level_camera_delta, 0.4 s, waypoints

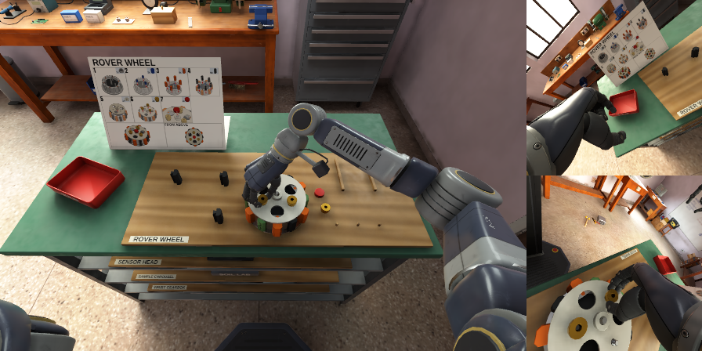R 1 538 342, 0 100 1, -89 1 -45, 17, tips 13 31 124, 24 64 125, 6 64 125, -10 41 57, -22 41 51. L -498 335 249, 0 100 0, 0 0 -100, 25, tips 15 -19 125, 15 -75 126, 6 -44 75, -10 -40 66, -21 -39 59. Base. Head 0 52. Camera 637, 0 79 61, 100 0 0

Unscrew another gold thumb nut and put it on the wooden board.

R499498499499395500485t504519493i498489497m500490496r500501500l500500500 L500500500500500500501t500500500i500500500m500500500r500500500l500500500 B500500500 E500500
